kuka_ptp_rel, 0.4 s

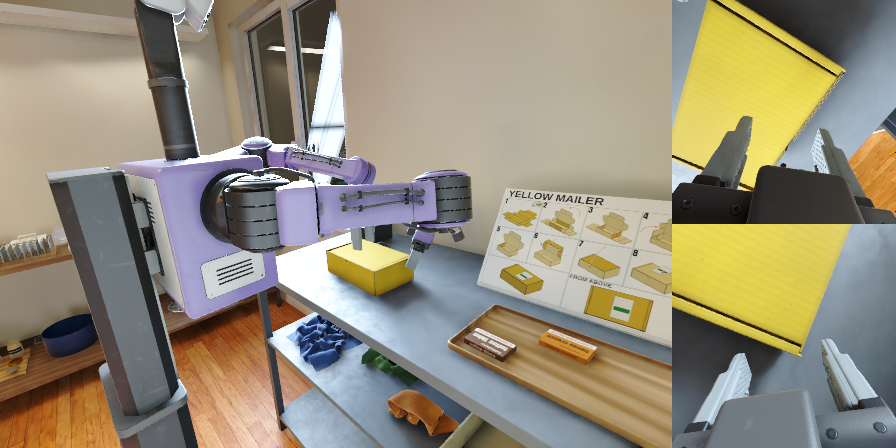R joints 88 35 79 72 -47 -72 -69, 612 -128 86, 4 42 -90, 87 42 24, 73. L joints 103 10 73 82 -50 -93 20, 508 -23 143, 5 3 -100, -98 -21 -5, 62. Torso joints 747. Base. Camera -154 -670 469, 63 73 -27, 74 -67 -8

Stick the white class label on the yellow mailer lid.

R: PTP_REL {A1 9.32, A2 0.56, A3 -3.94, A4 7.65, A5 -0.17, A6 -5.85, A7 22.07}
R: GRIP(35.0)
L: PTP_REL {A1 1.71, A2 8.84, A3 -5.24, A4 5.49, A5 -19.40, A6 6.65, A7 -0.07}
L: GRIP(52.4)
